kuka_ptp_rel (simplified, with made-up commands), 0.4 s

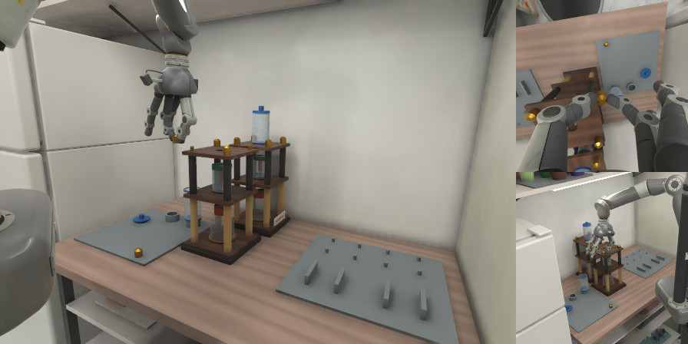R joints 1 26 53 96 -40 78 -71, 456 365 347, -3 7 -100, -26 96 8, 15, tips 0 -20 175, 30 96 176, 0 18 178, -30 95 176. Torso joints 805. Base. Camera 187 -419 417, 56 80 -21, 82 -57 2

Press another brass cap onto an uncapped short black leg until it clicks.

PTP_REL {A1 0.90, A2 1.38, A3 -1.82, A4 -3.58, A5 -1.21, A6 2.32, A7 -2.36}
GRIP(0.1)
